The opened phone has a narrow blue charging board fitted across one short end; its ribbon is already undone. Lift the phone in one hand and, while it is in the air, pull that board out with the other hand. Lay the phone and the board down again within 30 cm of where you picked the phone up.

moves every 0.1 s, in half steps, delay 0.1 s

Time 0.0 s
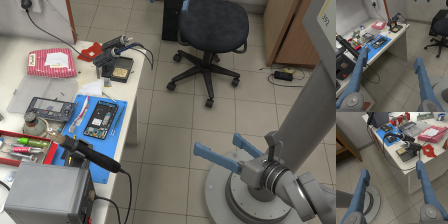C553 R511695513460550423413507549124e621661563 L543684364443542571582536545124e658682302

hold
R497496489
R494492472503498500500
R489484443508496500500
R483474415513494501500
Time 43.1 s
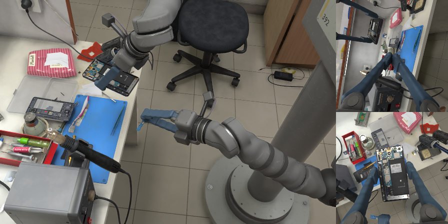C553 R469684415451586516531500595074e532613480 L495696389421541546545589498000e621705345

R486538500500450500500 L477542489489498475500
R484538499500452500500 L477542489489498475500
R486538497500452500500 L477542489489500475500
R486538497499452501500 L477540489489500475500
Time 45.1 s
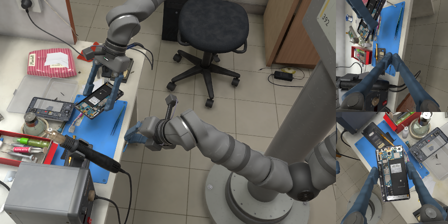C553 R459714414472586457416500555074e536637496 L486714384442573536574565487000e599697345

R492540500499456501500
R494544500500466503500
R496550499500476503500
R497560500501486501500
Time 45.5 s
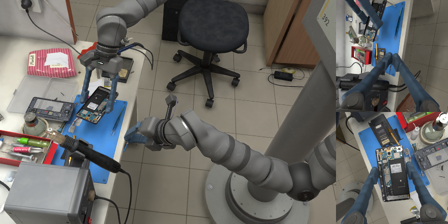C553 R457721414483586451406500534074e536643489 L486714384442573536574565487000e599697345

R499566501
R500562500
R500554500
R500542500
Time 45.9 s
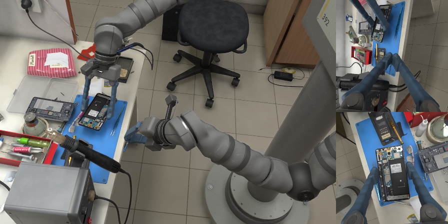C553 R457730414484586451405500531074e538648482 L486714384442573536574565487000e599697345

R500534500
R499528501
R500524500
hold
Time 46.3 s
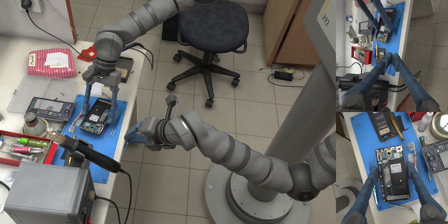C553 R457736414484586451405500531074e539651477 L486714384442573536574565487000e599697345

R500508500
hold
hold
hold
